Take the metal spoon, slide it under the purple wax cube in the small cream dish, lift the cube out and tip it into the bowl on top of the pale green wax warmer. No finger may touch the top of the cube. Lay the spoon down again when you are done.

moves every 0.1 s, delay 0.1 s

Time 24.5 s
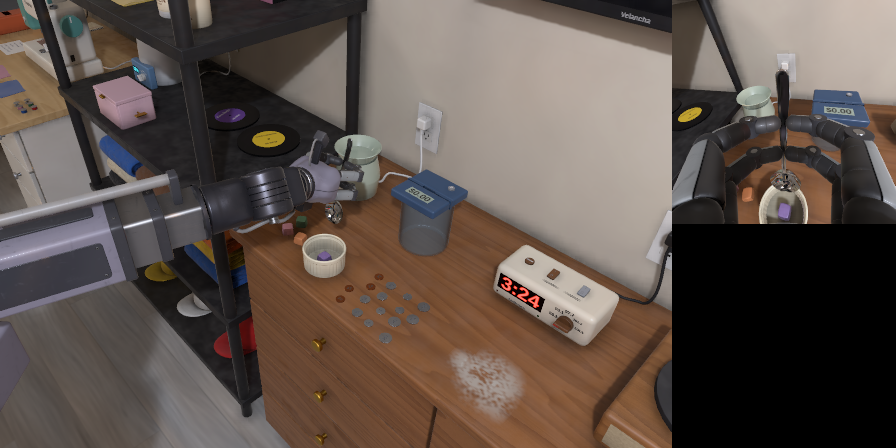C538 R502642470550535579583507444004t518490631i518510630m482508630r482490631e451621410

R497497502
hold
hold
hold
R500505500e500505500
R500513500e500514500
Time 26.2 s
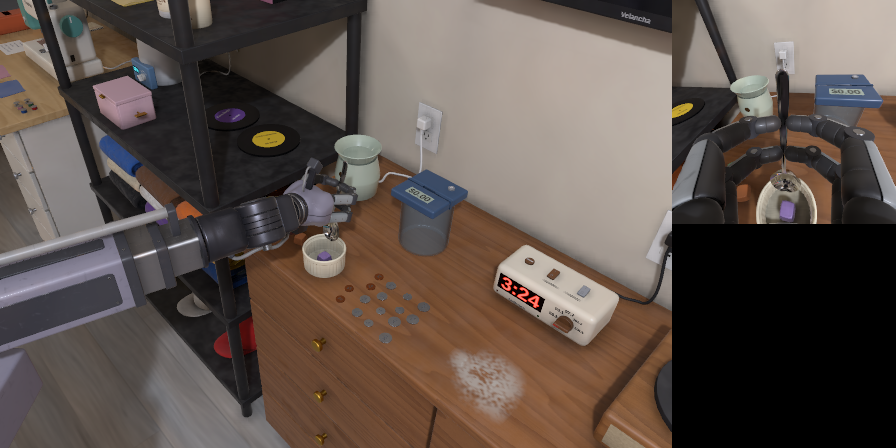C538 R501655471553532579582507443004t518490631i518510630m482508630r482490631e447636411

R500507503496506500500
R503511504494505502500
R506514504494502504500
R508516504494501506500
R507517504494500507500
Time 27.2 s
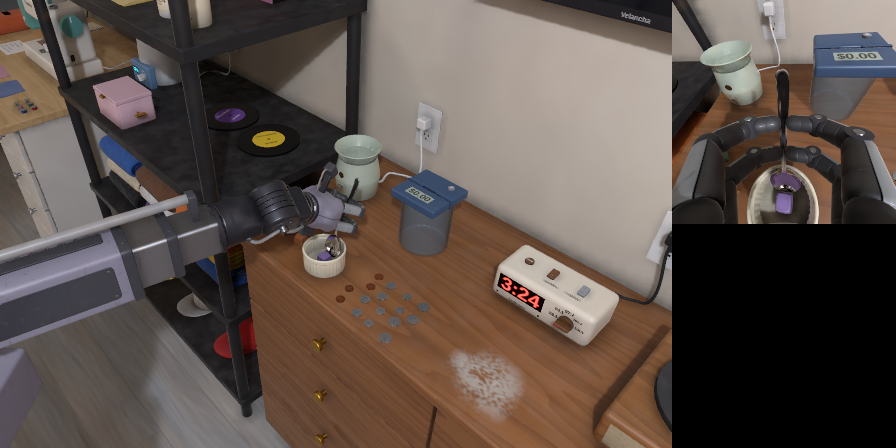C538 R505668474551553568577507437004t518490631i518510630m482508630r482490631e452636420

hold
hold
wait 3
R499501499500500501500
hold
R500502500499500501500
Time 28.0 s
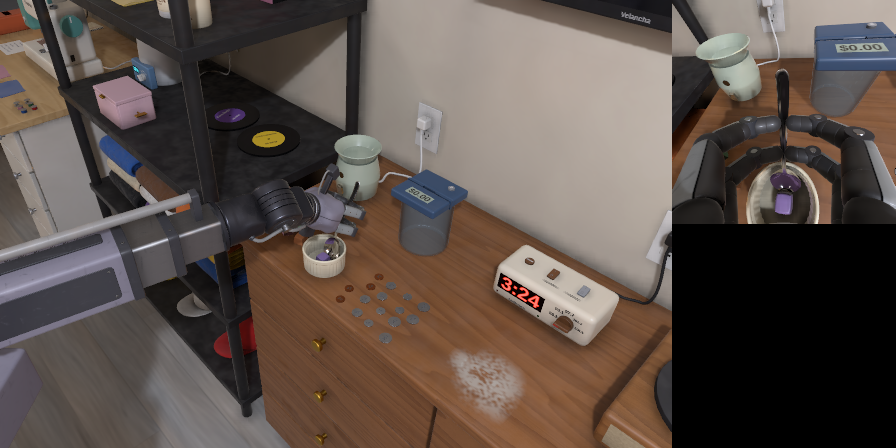C538 R505669474549555567577508437004t518490631i518510630m482508630r482490631e453636420

R500502500
hold
R500500500
hold
hold
hold
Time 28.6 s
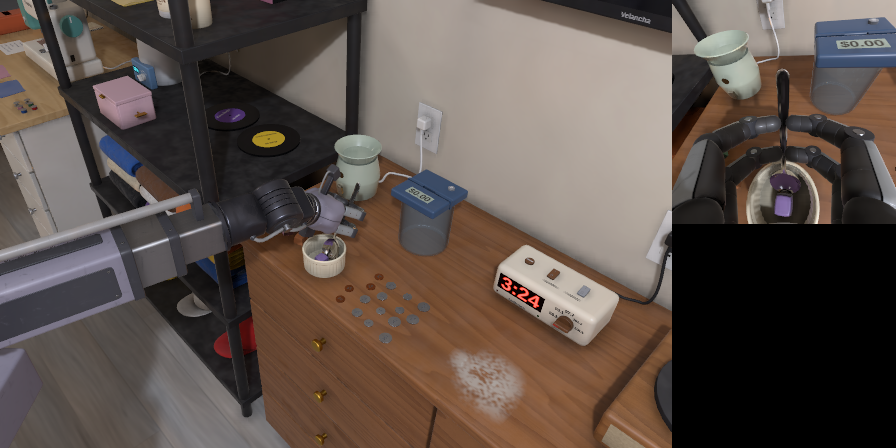C538 R505670474549556567577508437004t518490631i518510631m482508630r482490631e453636420

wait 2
R498500498
R496500497t500503497i500495497m500498499
R494500495
R494500494
R493500493
R493500494
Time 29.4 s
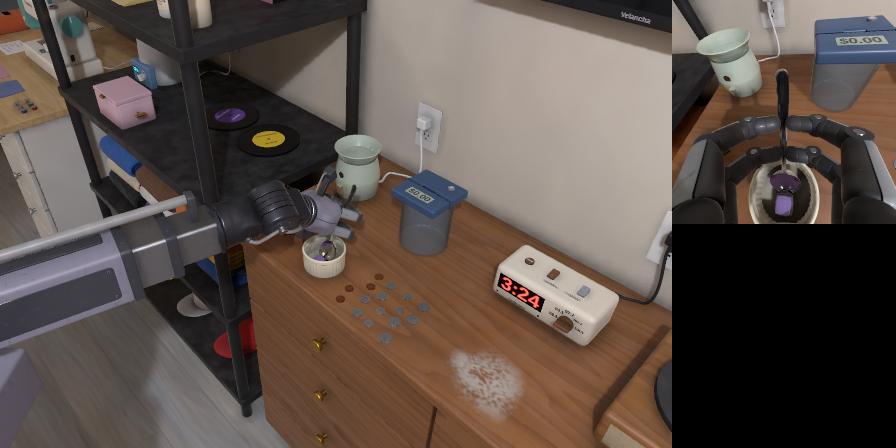C538 R503670472549556567577508437004t518490630i518510630m482508630r482490630e451636419

R493500494
R493500494
R494500494
R495500496
R497500498
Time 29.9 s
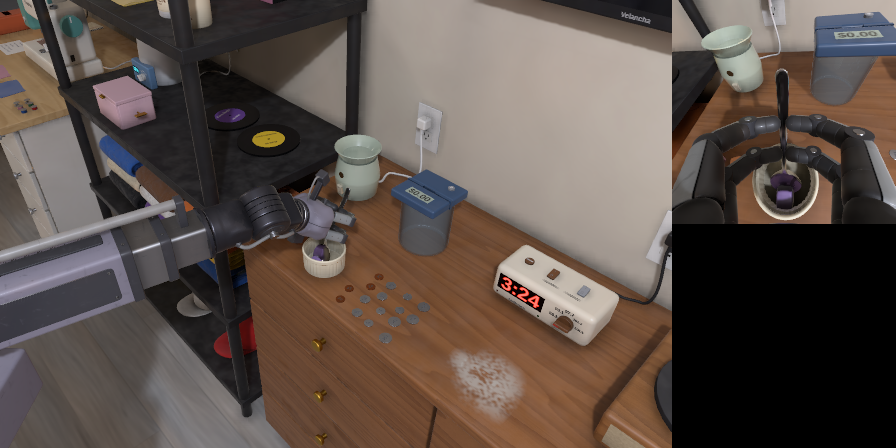C538 R500670469549556567577508437004t518490630i518510630m482508630r482490630e448636416

hold
hold
hold
R500498500
R500491500e499491500
R500483500e499483500
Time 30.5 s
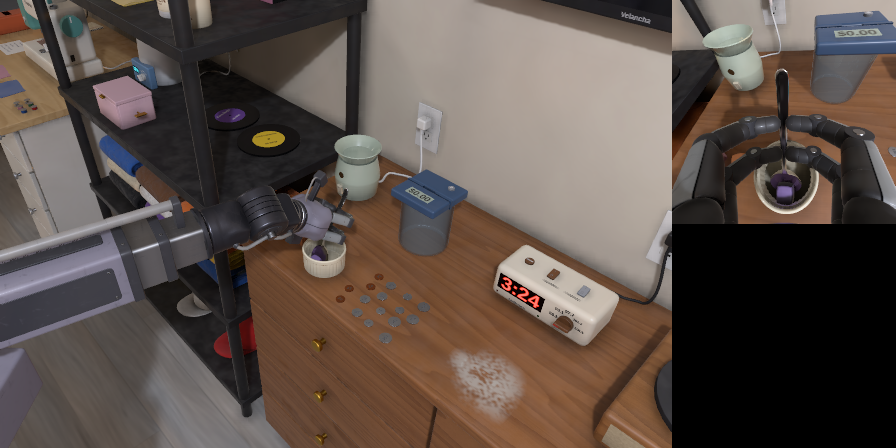C538 R499670469549556567577508437004t518490630i518510630m482508630r482491630e447635415

R499479499e499479500
R500482499e499482500
R500489500e500489500
hold
hold
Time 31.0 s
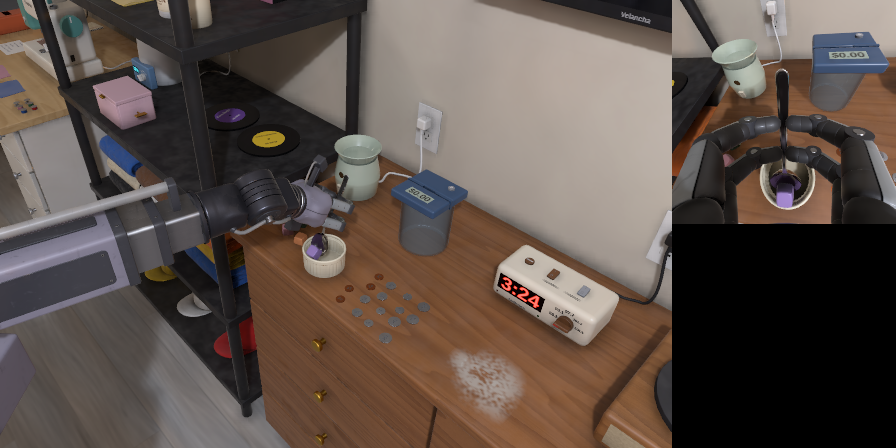C538 R499662469549556567577508437004t518490630i518510630m482508630r482491630e447627415

R500501500
hold
hold
R501503500499500501500
R501506501497500503500
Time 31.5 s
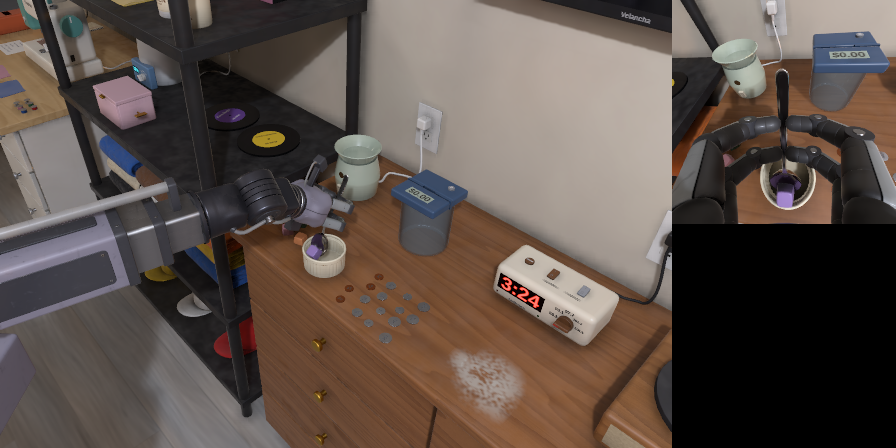C538 R499662469549556567577508437004t518490630i518510630m482508630r482491630e447627415

R503512502495500506500
R504517503493500508500
R505519504491500509500
R504520504491500510500
R503515503493500508500
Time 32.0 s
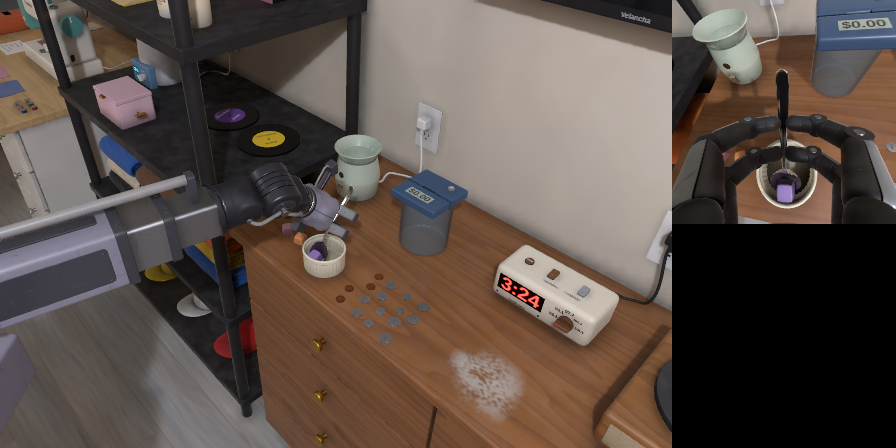C538 R501670470541569560576510436004t518490630i518510630m482508630r482491630e453627420

R502510502495500505500
R501506501497500503500
hold
hold
hold
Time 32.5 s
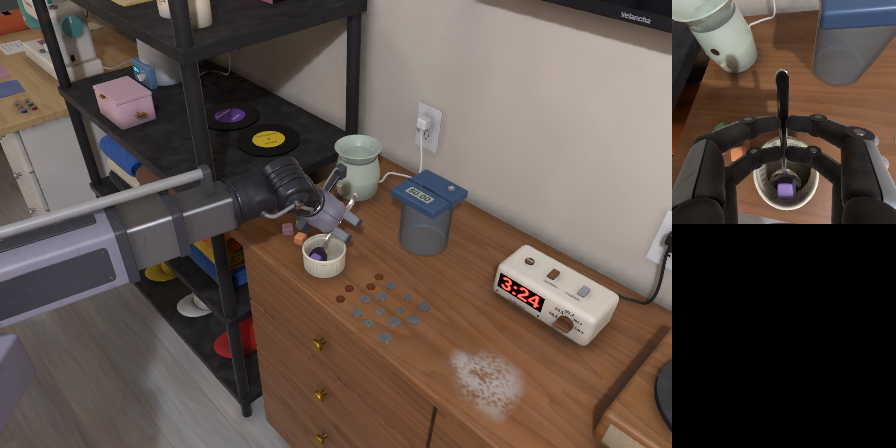C538 R501674471536575555575512435004t518490630i518510630m482508630r482491630e458627424

R500499500
R500494500e499494501
R500488500e499488501
R500485500t500503499i500494497m500497499e500485501
R500490500e500490501
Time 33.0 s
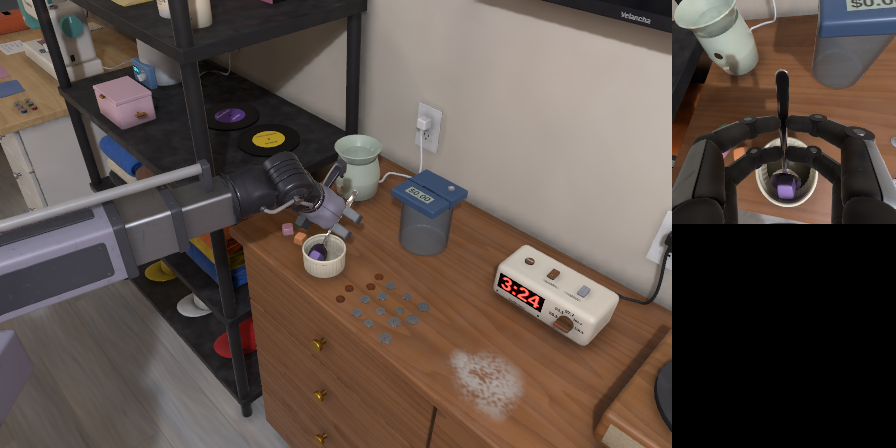C538 R501670471536575555575512435004t518490630i518510630m482508630r482491630e458625424

hold
hold
R500503501498500501500
R501506502497500503500
R504510503495500506500
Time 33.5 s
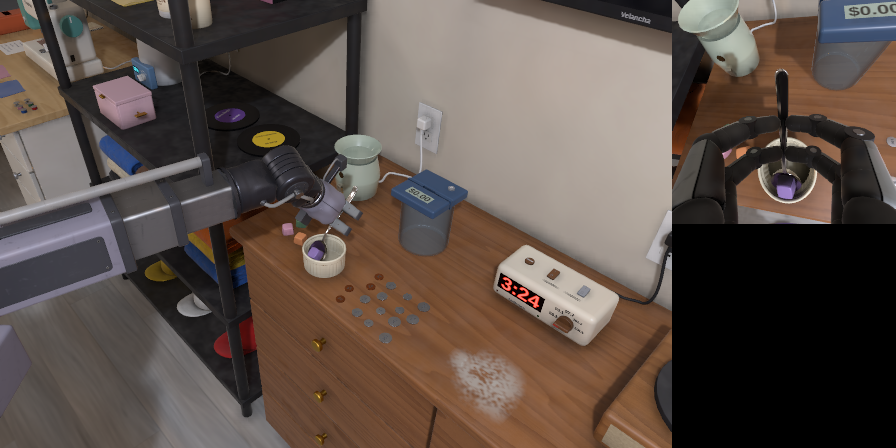C538 R501670471535576554575511435004t518490630i518510630m482508630r482490631e458623424

R505512504493500508500
R506513505492500509500
R506513506492500509500
R507511506492500508500
R507509506494500506500
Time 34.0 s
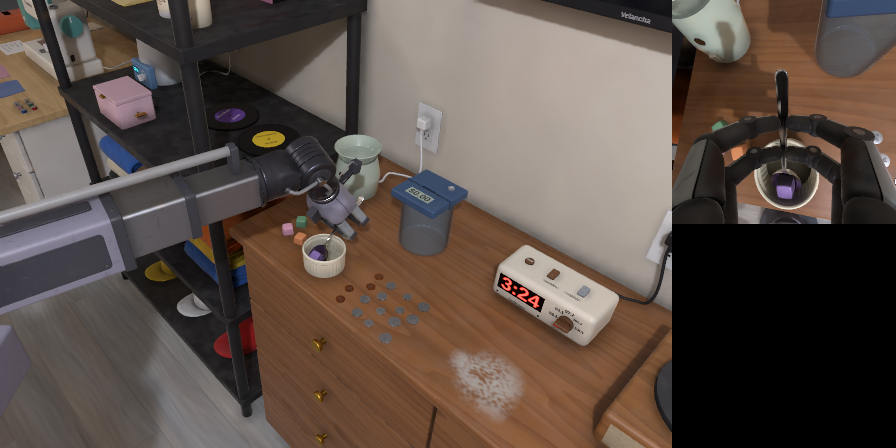C538 R504676473524587544573514433004t518490630i518510630m482508630r482490631e467623432

R506505505496500504500
R504502503498500502500
R501501502499500501500
hold
R500500500
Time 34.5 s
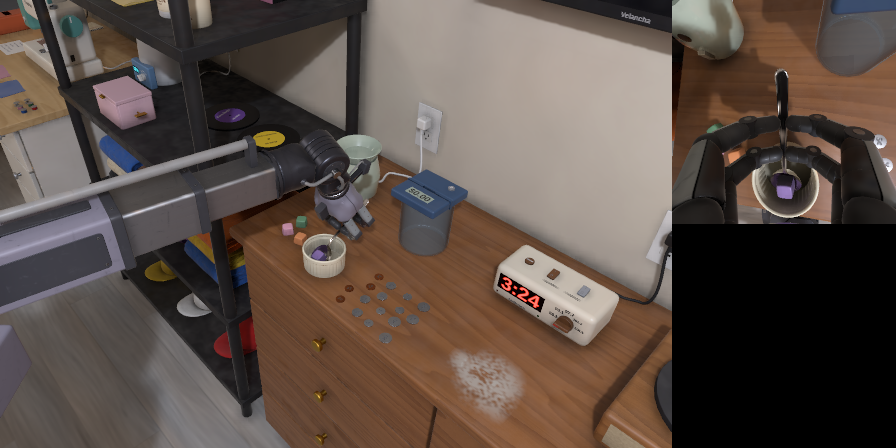C538 R506678475519590539572514432004t518490630i518510630m482508630r482490631e473623437

hold
hold
R500496500e500497500
R500490500e500490500
R500482500e500482500
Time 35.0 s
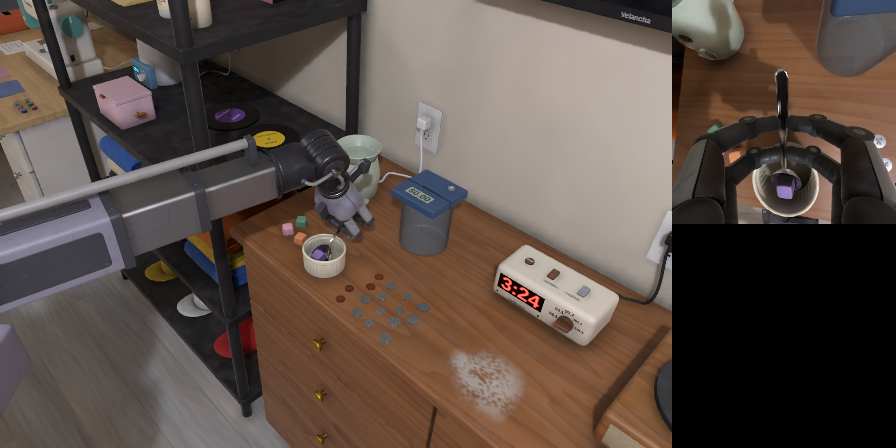C538 R506677475519590540572514432004t518490630i518510630m482508630r482490631e473622437

R500476500e499478499
R500470500e498476497
R500469500e498477496
R500472500e499477498
R500472500e500477500
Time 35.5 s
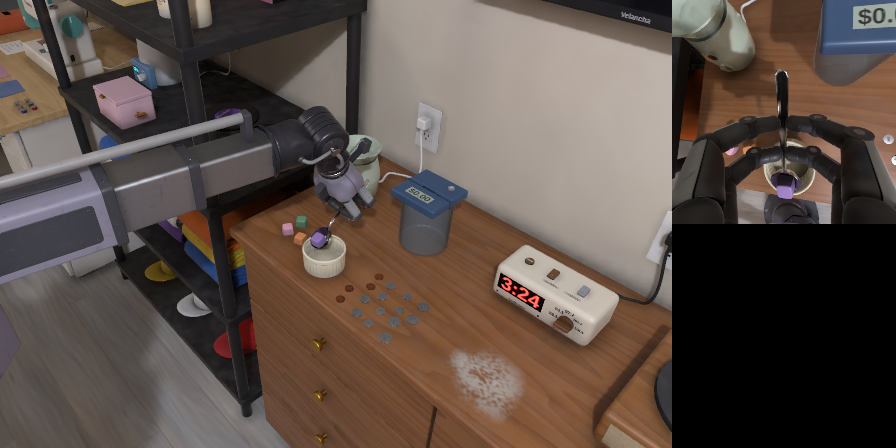C538 R506665475520589541573515433004t518490630i518510630m482508630r482490631e472611436

R500472500e500477500
R500473500e500477500
R500473500e500477500
R500472500e500477499
R500474500e500477500
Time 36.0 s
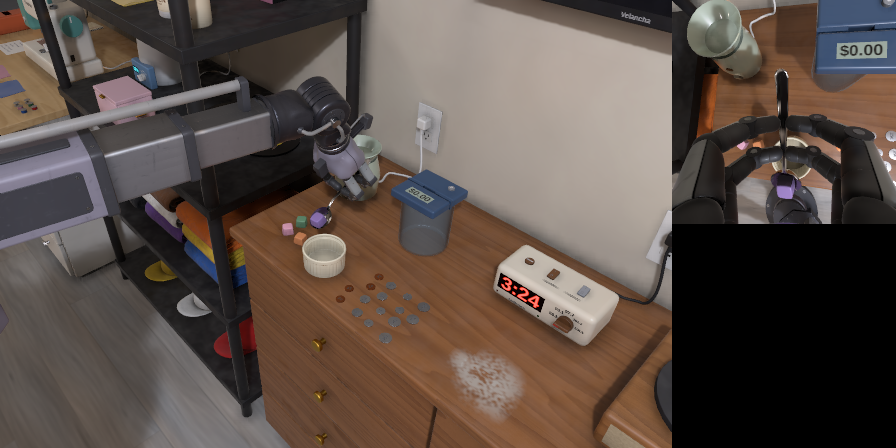C538 R506652475520589541573515433004t518490630i518510630m482508630r482490631e472599436

R500479500e502477503
R500487500e501486503
hold
hold
hold
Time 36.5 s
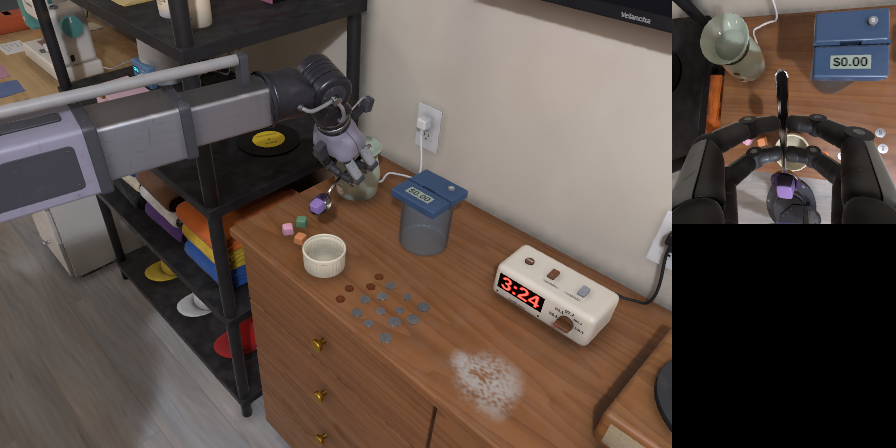C538 R506645475519590539572514432004t518490630i518510630m482508630r482490631e473590437

hold
R501501503499500501500
R503503506497500502500
R505505512495500503500
R507507518492500504500
R508509526489499506500
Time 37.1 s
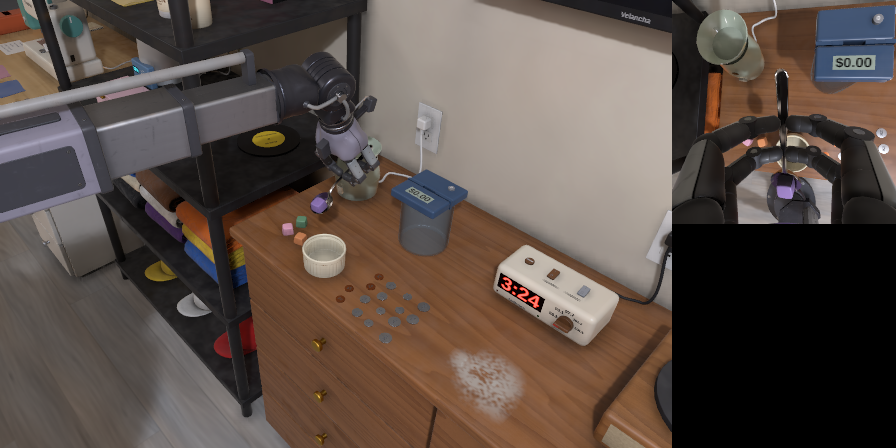C538 R507646477517592536572513432004t518490630i518510630m482508630r482490631e475590441

R510509532487499507500
R511508537487498507500
R512506539487498506500
R511504541489497505500
R512503544490496504500
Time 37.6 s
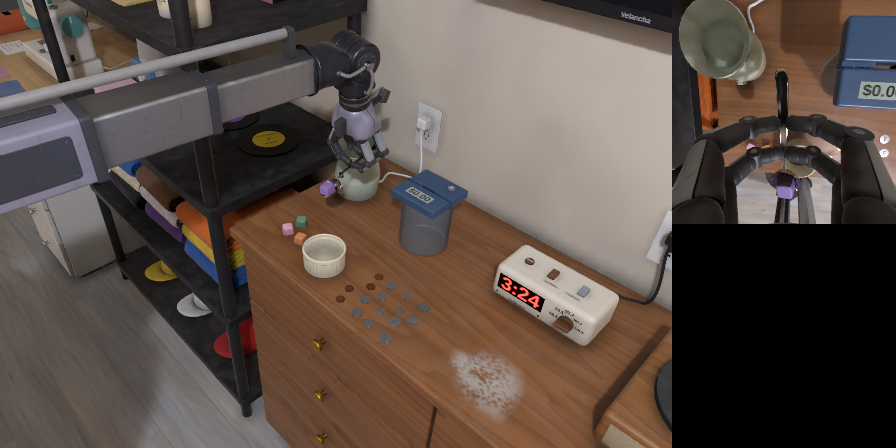C538 R512651493506599516573507432004t518490630i518510630m482508630r482490631e488590468

R512502545493496503500
R511501546496496502500
R511500546499496499500
R510500545503496497500
R509499544507495496500
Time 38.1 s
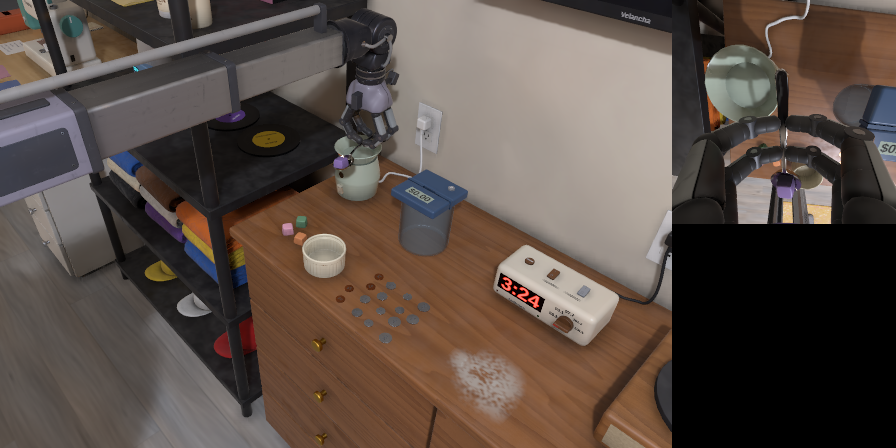C538 R518652516501600505577502436004t518490630i518510630m482508630r482490631e499590496

R509497542511495495500
R508494539514495494500
R506492534516496493500
R505489529517496493500
R504487524517496493500
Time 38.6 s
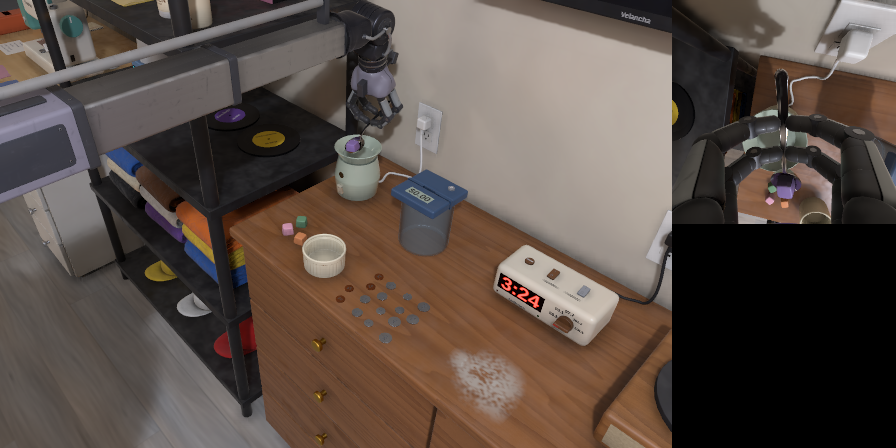C538 R522650538510596525582506444004t518490630i518510630m482508630r482490631e499590505

R503485519517495494500
R502483516516496494500
R501485512513497495500
R500487509511497496500
R500491505508498497500
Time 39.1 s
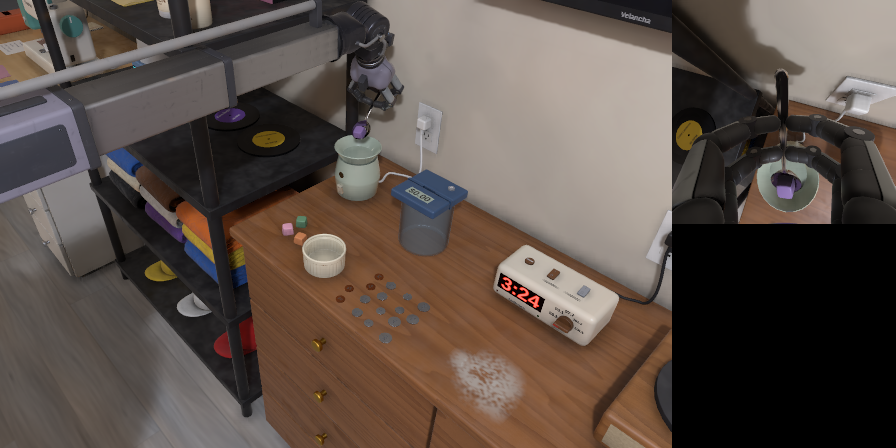C538 R524642549517585551587511452004t518489630i518510630m482508630r482490631e496590500

R500494503505499498500
R500497502503499499500
hold
hold
hold
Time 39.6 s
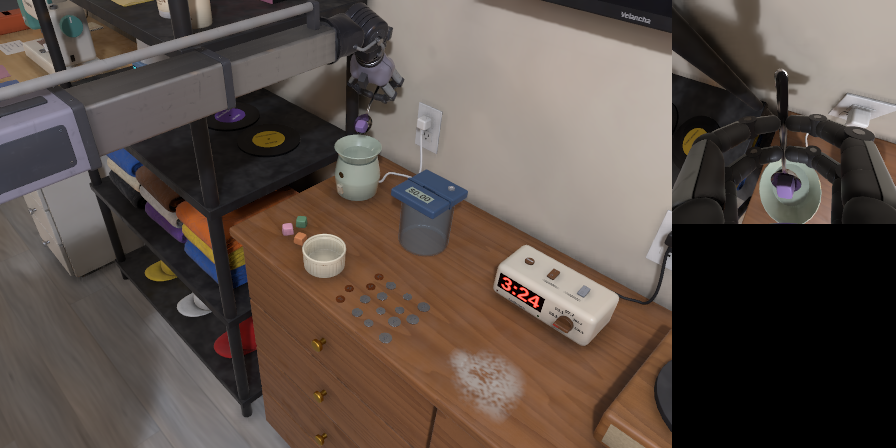C538 R524639551518579558589512455004t518489630i518510630m482508630r482490631e495590497

R500503500e499503500
R500510499e499510500
R500518499e500518500
R500523500e500522501
R500523500e500523501
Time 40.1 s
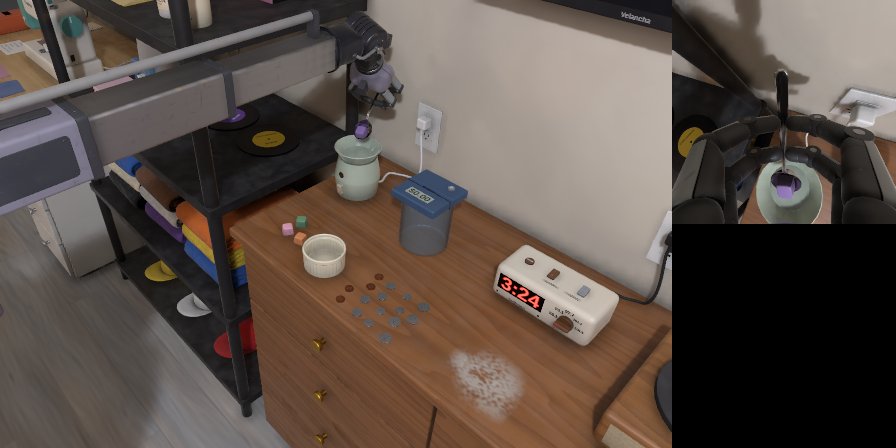C538 R524644550518579558589512455004t518489630i518510630m482508630r482490631e495594497

R500518500e500518501
R500510500e500510501
hold
hold
R499496498502500499500
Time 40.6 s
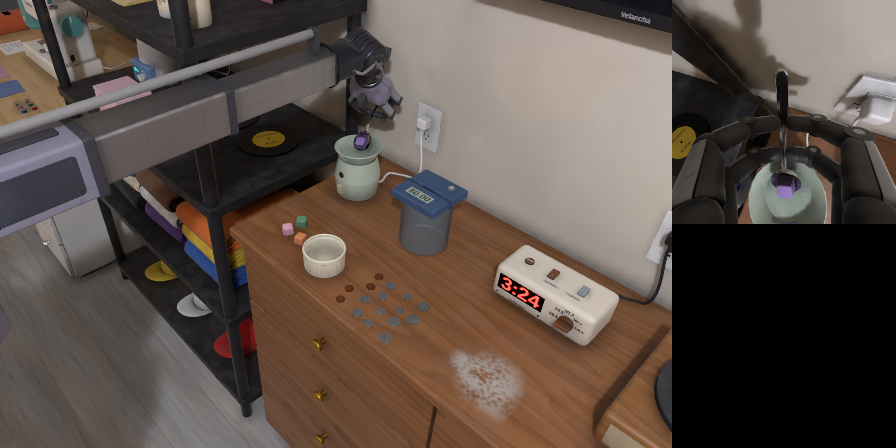C538 R524650550518579558589512455004t518489630i518510630m482508630r482490631e495601497

R499493497505500497500
R499488496507500495500
R500485497509500494500
R500484497509500494500
R500484498509500494500
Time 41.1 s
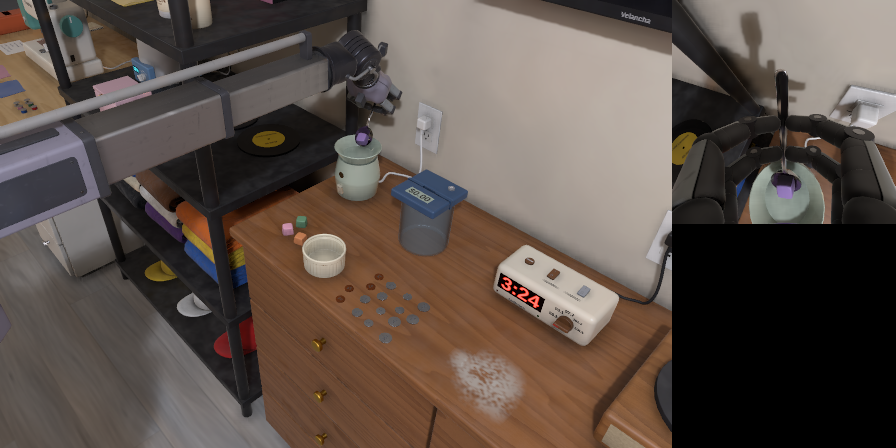C538 R524645549523572565589511457004t518489630i518510630m482508630r482490631e492601492

R499485497509500495500
R498486497509500495500
R498488497507500496500
R498491497505500497500
R499495498
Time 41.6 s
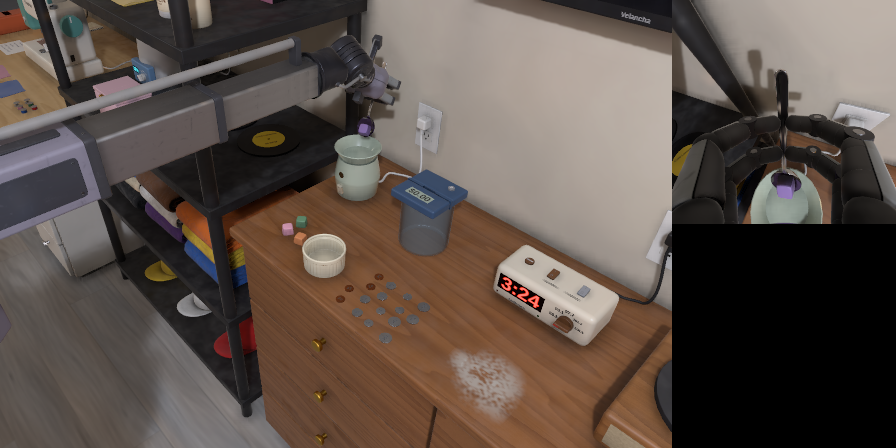C538 R523637548529559576590509458004t518489630i518509630m482508630r482490631e487601485

R500498499501500499500
hold
hold
R500503500
R500509500e500509501
R500517500e500517501
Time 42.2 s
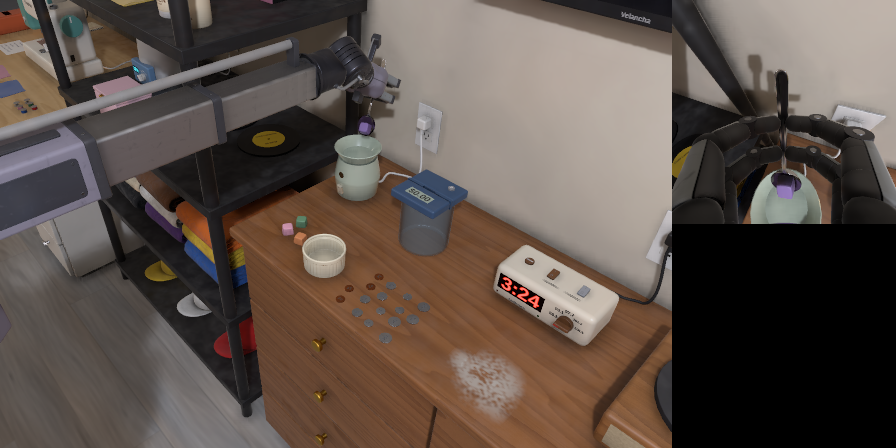C538 R523637548530557576591508458004t518489630i518509630m482508630r482490631e487602484

R500521500e499521501
R500520500e500520501
R500513500t500504498r500506496e500512501
hold
hold
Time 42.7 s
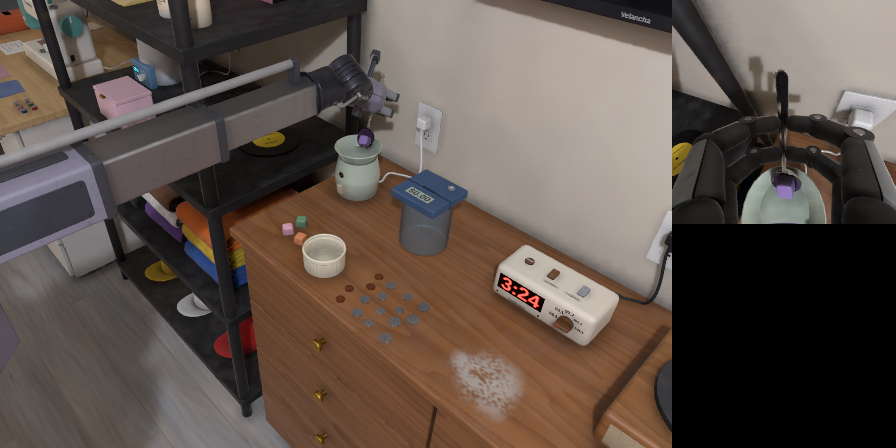C538 R523645548530557576590508458004t518490630i518510630m482508630r482490631e487610484

R500498500
R499496498502500499500
R498492496504500498500
R496488494505500496500
R496485494507500495500
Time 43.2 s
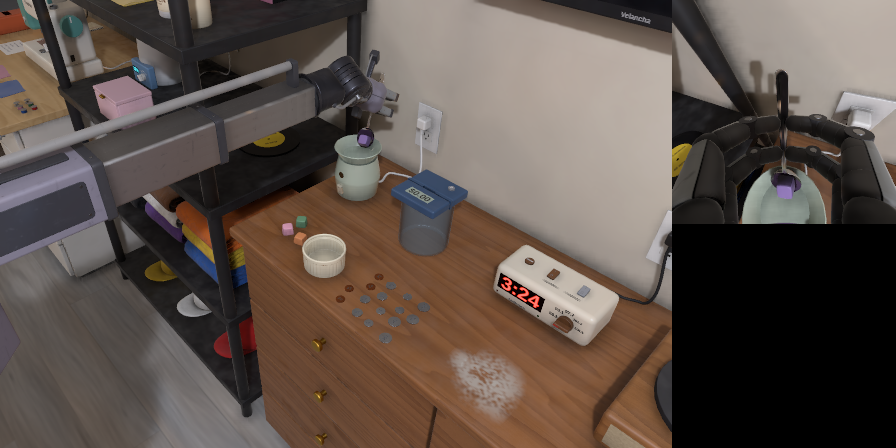C538 R523644547531555578591508459004t518490630i518510630m482508630r482490631e486610482

R495484494507500495500
R496484493507500495500
R495483493508500495500
R496483493508500496500
R496485494507500496500
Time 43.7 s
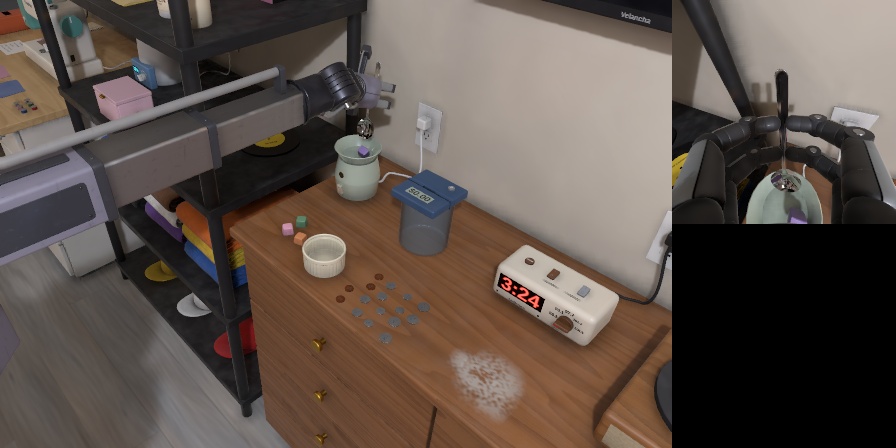C538 R521635544535541584591505459004t518490630i518510630m482508630r482490631e481610476

R497488495505500497500
R498493497503500498500
R500497499
hold
hold
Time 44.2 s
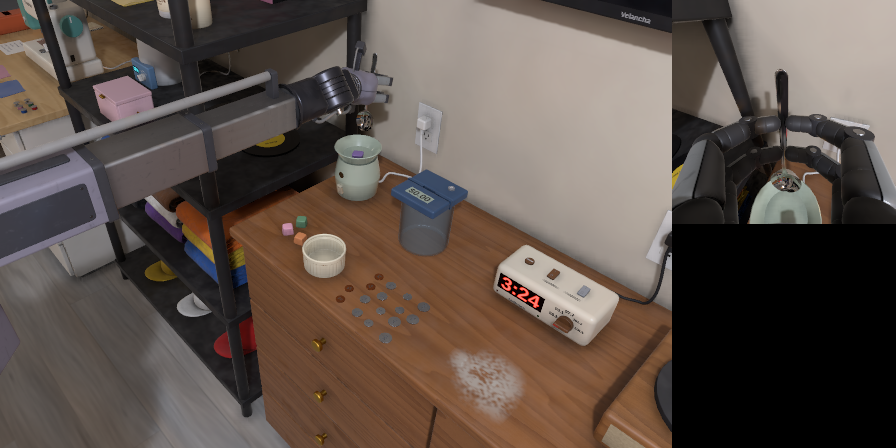C538 R520630542537533587591504460004t518490630i518510630m482508630r482490631e478610472

R502500493500498500500
R506500484500496500500
R512500470500492500500
R515500460500489500500
R518500454500487500500
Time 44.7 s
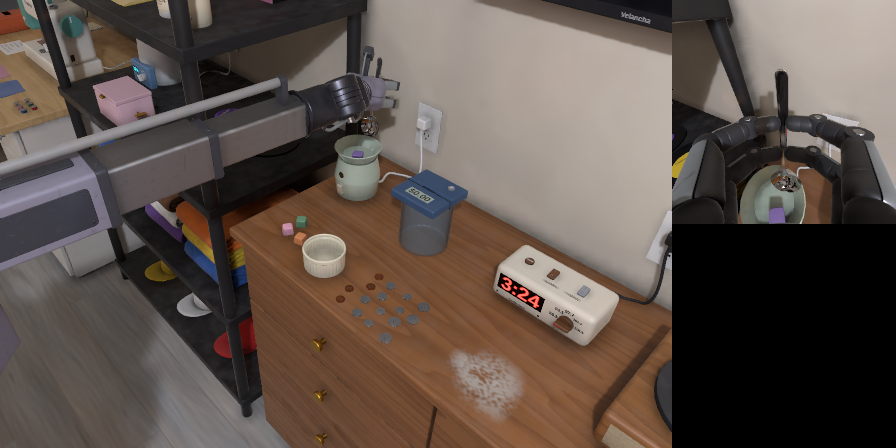C538 R523630533530533590594504467004t518490631i518510630m482508630r482490631e483610465

R520500453500486499500
R522500451500486499500
R522500451500486500500
R522500451499486500500
R523500451499485500500
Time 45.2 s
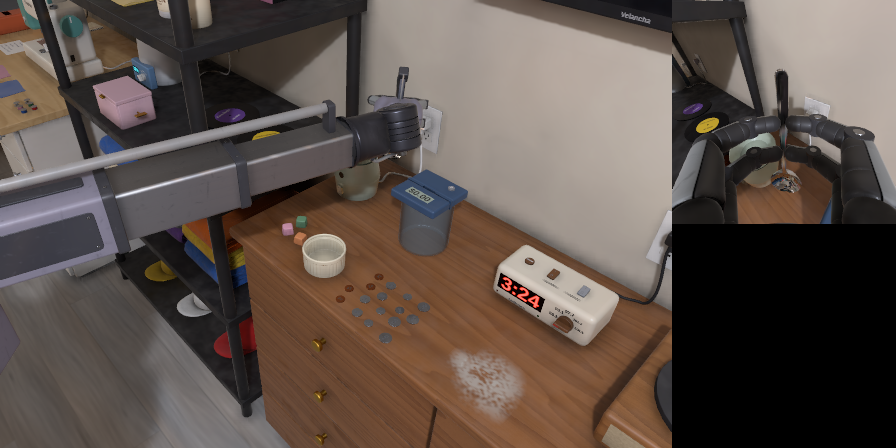C538 R532630509508533594600503491004t518490631i518510630m482508630r482490631e503610441

R524500450500485500500
R524501450500485500500
R525501450500485499500
R526501450500485499500
R526503451499485500500
